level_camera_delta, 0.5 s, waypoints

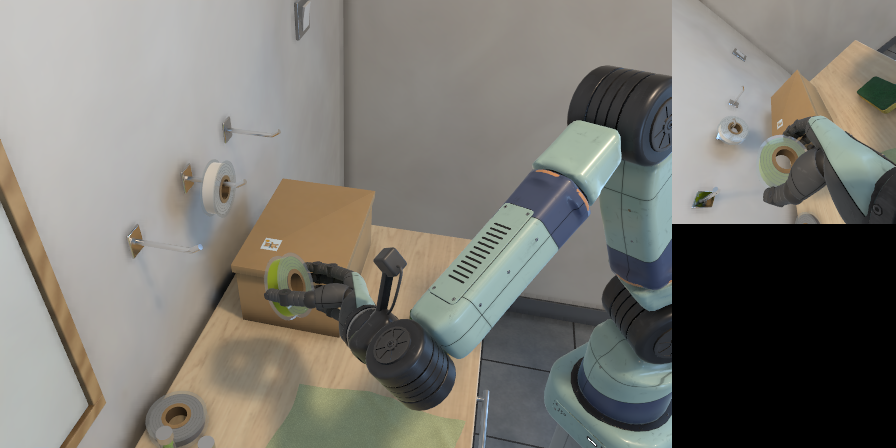R -64 563 598, -90 14 41, 43 35 83, 84, tips 15 -1 124, 21 97 125, 4 100 126, -13 94 122, -27 90 109. Camera 1658, -1 61 79, 100 1 0

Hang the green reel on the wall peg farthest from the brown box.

R402443507506503556485t501519501i499488502m500494500r500498500l499503499
